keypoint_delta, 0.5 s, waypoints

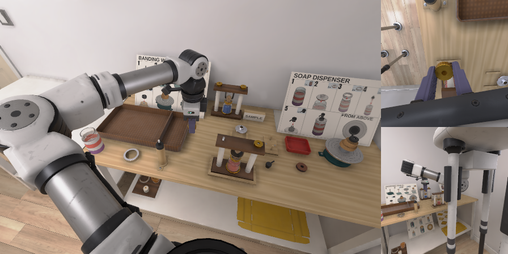R 6 430 450, 0 100 -1, 8 1 100, 28. Base. Head 13 44. Camera 661, 0 69 72, 100 0 0

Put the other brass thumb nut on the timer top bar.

R636505486505500528491499473 B500500500 E500500
